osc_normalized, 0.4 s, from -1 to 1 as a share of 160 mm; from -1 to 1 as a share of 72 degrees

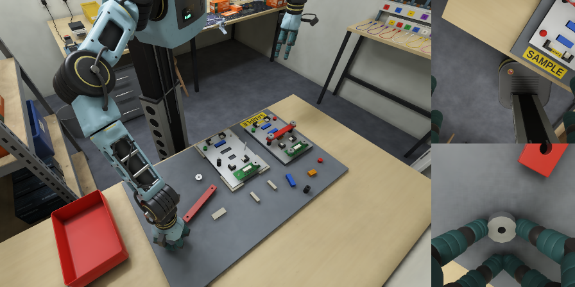R 335 -596 30, 2 -8 -100, 97 25 0, 19, tips 19 -19 131, 19 17 131, -19 6 130, -19 -5 131. L 436 182 315, 0 0 -100, 0 -100 0, 112, tips 19 66 131, 19 -66 131, -19 -66 131, -19 66 131. Base. Camera 550 -733 716, -29 60 -75, 91 42 -1

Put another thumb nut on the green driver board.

[0.065, 0.159, 0.268, 0.000, 0.000, 0.000, 0.94, 0.000, 0.013, -0.013, 0.000, -0.022, -0.015, 0.000, -0.022, -0.021, 0.000, 0.022, -0.021, 0.000, 0.000, 0.000, 0.000, 0.000, 0.000, -1.00, 0.000, 0.000, 0.000, 0.000, 0.000, 0.000, 0.000, 0.000, 0.000, 0.000, 0.000, 0.000, 0.000, 0.000, 0.000]
